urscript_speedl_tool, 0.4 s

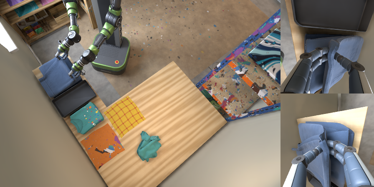R -571 1324 706, -43 84 -33, 65 54 54, 4, tips 0 -15 144, 12 6 146, -12 6 146. L -447 1325 546, -43 84 -33, -66 -54 -51, 4, tips 0 19 144, 12 -2 145, -12 -2 145. Base. Camera 1399, 7 95 30, 100 -7 0

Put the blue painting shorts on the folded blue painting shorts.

speedl(in_tool([0.001, 0.033, 0.001, 0.00, 0.00, 0.00]), a=5) # right
rq_move(255) # right
set_thumb([0.000, 0.000, 0.000]) # right
set_index([0.000, 0.000, 0.000]) # right
set_middle([0.000, 0.000, 0.000]) # right
speedl(in_tool([0.000, -0.031, 0.000, 0.00, 0.00, 0.00]), a=5) # left
rq_move(255) # left
set_thumb([0.000, 0.000, 0.000]) # left
set_index([0.000, 0.000, 0.000]) # left
set_middle([0.000, 0.000, 0.000]) # left
set_base([0.000, 0.000, 0.000])
